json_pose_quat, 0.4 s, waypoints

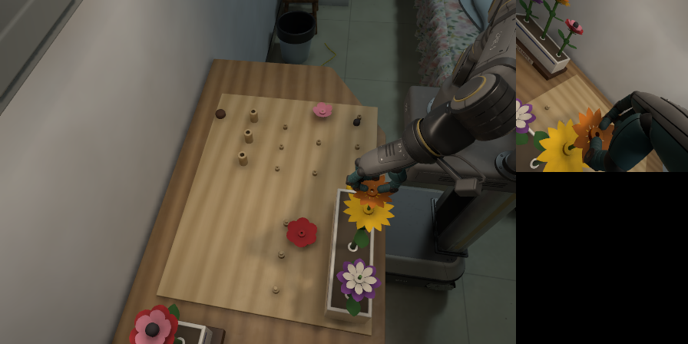R 321 419 337, -2 3 -100, 100 4 -2, 7, tips 15 25 91, 15 51 92, 5 37 53. Base. Camera 415 735 878, 16 -51 -85, -98 -18 -7
{"arm": {"position": [0.321, 0.419, 0.337], "rotation": [0.019, -0.693, -0.720, -0.005], "gripper": 0.007, "thumb": [0.015, 0.025, 0.091], "index": [0.015, 0.051, 0.092], "middle": [0.005, 0.037, 0.053]}, "base": [0.000, 0.000, 0.000]}

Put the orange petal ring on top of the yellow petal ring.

{"arm": {"position": [0.317, 0.420, 0.299], "rotation": [0.014, -0.693, -0.721, -0.005], "gripper": 0.000, "thumb": [0.015, 0.030, 0.089], "index": [0.016, 0.046, 0.090]}}
